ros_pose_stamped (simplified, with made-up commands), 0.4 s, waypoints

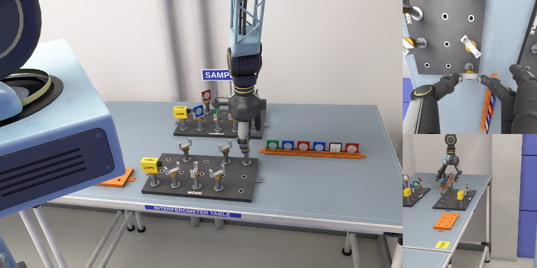R 632 391 106, 1 3 -100, 63 77 3, 42, tips 0 -34 175, 30 95 176, 0 31 178, -30 94 177. Base. Camera 131 -454 737, 33 79 -52, 90 -43 -10
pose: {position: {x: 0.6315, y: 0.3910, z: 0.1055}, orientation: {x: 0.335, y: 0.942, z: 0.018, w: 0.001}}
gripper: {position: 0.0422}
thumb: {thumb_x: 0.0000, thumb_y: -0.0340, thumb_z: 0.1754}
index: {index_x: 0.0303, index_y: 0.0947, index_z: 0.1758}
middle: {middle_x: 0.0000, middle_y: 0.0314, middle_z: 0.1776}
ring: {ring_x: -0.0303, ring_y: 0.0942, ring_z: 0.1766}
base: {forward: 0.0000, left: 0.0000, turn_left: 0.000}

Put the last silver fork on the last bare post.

pose: {position: {x: 0.6318, y: 0.3909, z: 0.1027}, orientation: {x: 0.335, y: 0.942, z: 0.018, w: 0.002}}
gripper: {position: 0.0276}
thumb: {thumb_x: 0.0000, thumb_y: -0.0209, thumb_z: 0.1718}
index: {index_x: 0.0303, index_y: 0.0948, index_z: 0.1758}
middle: {middle_x: 0.0000, middle_y: 0.0112, middle_z: 0.1715}
ring: {ring_x: -0.0303, ring_y: 0.0941, ring_z: 0.1767}
base: {forward: 0.0002, left: 0.0000, turn_left: 0.000}
